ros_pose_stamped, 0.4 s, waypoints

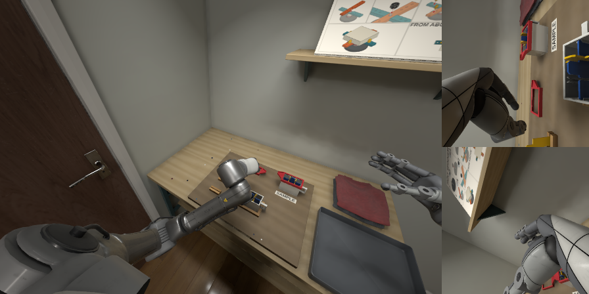R 527 -239 1200, 19 98 12, 98 -18 -7, 104, tips 9 -10 133, 25 112 135, 7 113 135, -11 113 131. L 630 124 950, 56 39 -73, -65 76 -9, 11, tips 15 -31 134, 16 -70 135, 7 -47 80, -11 -44 71. Base. Camera 133 32 1472, 72 31 -62, 39 -92 0
right_pose: {position: {x: 0.5272, y: -0.2394, z: 1.1999}, orientation: {x: -0.527, y: -0.405, z: -0.560, w: 0.494}}
right_gripper: {position: 0.1037}
right_thumb: {thumb_x: 0.0088, thumb_y: -0.0100, thumb_z: 0.1331}
right_index: {index_x: 0.0249, index_y: 0.1123, index_z: 0.1349}
right_middle: {middle_x: 0.0065, middle_y: 0.1127, middle_z: 0.1353}
right_ring: {ring_x: -0.0114, ring_y: 0.1131, ring_z: 0.1313}
left_pose: {position: {x: 0.6298, y: 0.1241, z: 0.9498}, orientation: {x: -0.337, y: 0.868, z: 0.086, w: 0.354}}
left_gripper: {position: 0.0113}
left_thumb: {thumb_x: 0.0154, thumb_y: -0.0311, thumb_z: 0.1340}
left_index: {index_x: 0.0162, index_y: -0.0703, index_z: 0.1354}
left_middle: {middle_x: 0.0069, middle_y: -0.0470, middle_z: 0.0800}
left_ring: {ring_x: -0.0105, ring_y: -0.0436, ring_z: 0.0711}
base: {forward: 0.0000, left: 0.0000, turn_left: 0.000}

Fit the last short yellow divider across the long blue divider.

right_pose: {position: {x: 0.5273, y: -0.2397, z: 1.1998}, orientation: {x: -0.527, y: -0.406, z: -0.560, w: 0.494}}
left_pose: {position: {x: 0.6795, y: 0.1656, z: 0.9477}, orientation: {x: -0.544, y: 0.745, z: 0.189, w: 0.337}}
left_gripper: {position: 0.0118}
left_thumb: {thumb_x: 0.0150, thumb_y: -0.0311, thumb_z: 0.1340}
left_index: {index_x: 0.0160, index_y: -0.0704, index_z: 0.1354}
left_middle: {middle_x: 0.0068, middle_y: -0.0472, middle_z: 0.0805}
left_ring: {ring_x: -0.0105, ring_y: -0.0436, ring_z: 0.0712}
